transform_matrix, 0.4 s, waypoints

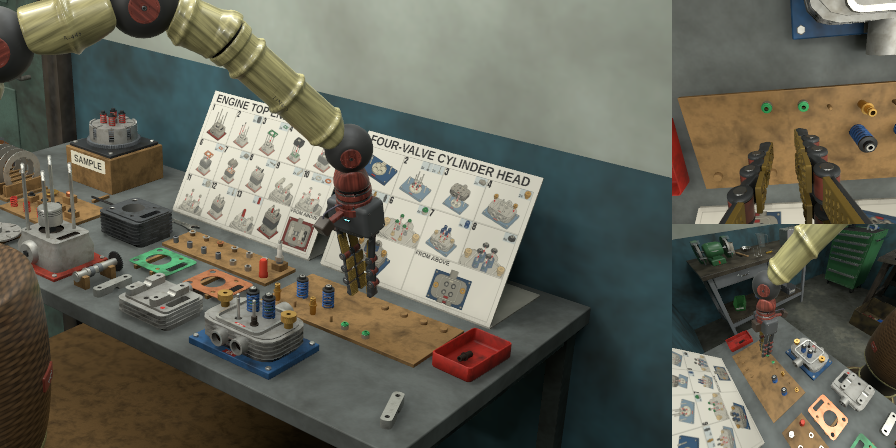R 743 167 105, 14 15 -98, -73 68 0, 22. Base. Camera 596 -1530 929, 5 92 -38, 100 -4 3
matrix: -0.669 -0.730 0.140 0.743 -0.715 0.683 0.147 0.167 -0.202 -0.002 -0.979 0.105; gripper: 0.022
base: 0.000 0.000 0.000

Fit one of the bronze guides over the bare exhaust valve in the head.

matrix: -0.664 -0.747 0.039 0.607 -0.745 0.665 0.049 0.265 -0.063 0.004 -0.998 0.092
